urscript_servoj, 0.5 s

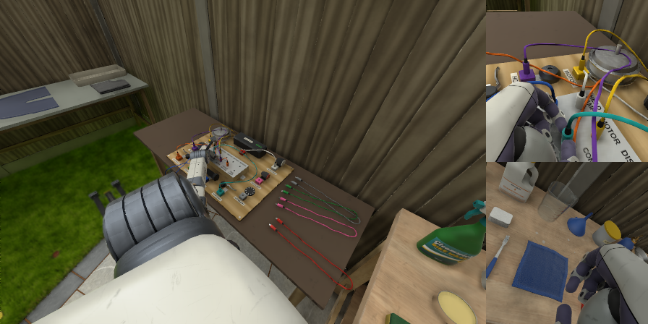R joints -46 70 67 124 79 -79 16, 393 -471 1202, 0 0 -100, 100 0 0, 6, tips 18 32 106, 18 62 108, 7 44 74, -10 40 66, -22 39 59. L joints 8 30 58 52 18 -29 45, 373 825 865, 66 12 -74, 18 -98 -1, 2, tips 18 -35 106, 18 -58 108, 7 -46 62, -10 -43 55, -22 -42 50. Torso joints 842. Base. Head 58 43. Camera 93 70 1559, 38 62 -69, 85 -52 0
servoj([-0.7959, 1.2178, 1.1760, 2.1689, 1.3753, -1.3765, 0.2728]) # right
rq_move(238) # right
set_thumb([0.018, 0.032, 0.106]) # right
set_index([0.018, 0.062, 0.108]) # right
set_middle([0.007, 0.044, 0.074]) # right
set_ring([-0.010, 0.040, 0.066]) # right
set_little([-0.022, 0.039, 0.059]) # right
servoj([0.1325, 0.5320, 1.0205, 0.9037, 0.3070, -0.4998, 0.7883]) # left
rq_move(249) # left
set_thumb([0.018, -0.035, 0.106]) # left
set_index([0.018, -0.058, 0.108]) # left
set_middle([0.007, -0.046, 0.062]) # left
set_ring([-0.010, -0.043, 0.055]) # left
set_little([-0.022, -0.042, 0.050]) # left
set_torso([0.842])
set_base([0.000, 0.000, 0.0000])
set_head([1.0195, 0.7592])

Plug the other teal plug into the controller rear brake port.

servoj([-0.7957, 1.2191, 1.1763, 2.1701, 1.3751, -1.3774, 0.2752]) # right
rq_move(237) # right
set_thumb([0.018, 0.031, 0.106]) # right
set_index([0.018, 0.062, 0.107]) # right
servoj([0.1331, 0.5323, 1.0199, 0.8974, 0.3077, -0.4983, 0.7875]) # left
rq_move(255) # left
set_thumb([0.021, -0.061, 0.087]) # left
set_index([0.024, -0.033, 0.087]) # left
set_middle([0.007, -0.045, 0.062]) # left
set_ring([-0.010, -0.044, 0.055]) # left
set_head([1.0177, 0.7593])
